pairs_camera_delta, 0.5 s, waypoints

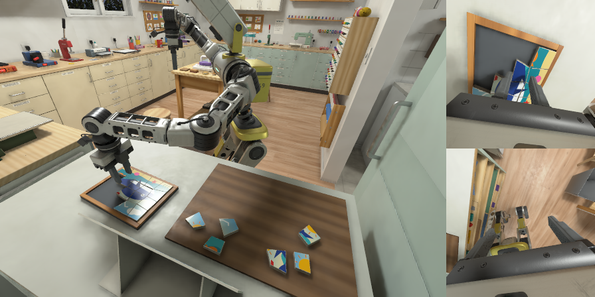R -244 -423 1009, -4 83 55, -22 -55 81, 110. L -337 89 675, 1 78 62, 40 -57 72, 36. Base. Camera 510, 4 -83 -55

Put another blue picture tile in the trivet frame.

L: position x=+111 y=+34 z=-67 rotation rx=-4.4 ry=-24.0 rz=-14.9 | base forward=+0 left=+0 turn_left=+0.0
